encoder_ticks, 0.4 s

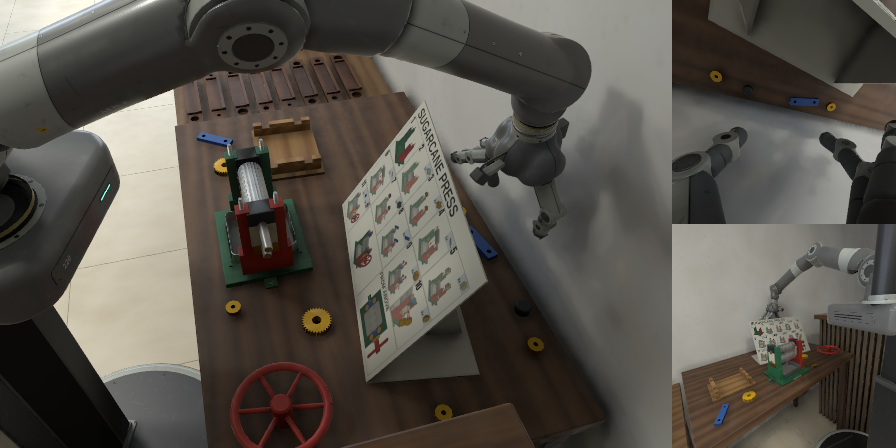R joints -3 60 26 63 -35 60 -114, 775 247 211, 13 18 -98, -55 83 8, 98, tips 0 -62 176, 30 125 157, 0 59 178, -30 123 158. Torso joints 884. Base. Camera 532 -427 845, -6 68 -73, 100 9 0
2018,2733,2349,2762,1653,2727,754,98,0,-62,176,30,125,157,0,59,178,-30,123,158,884,0,0,2048

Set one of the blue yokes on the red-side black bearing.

2008,2818,2365,2719,1643,2684,678,99,0,-62,176,30,125,157,0,60,178,-30,126,157,884,0,0,2048
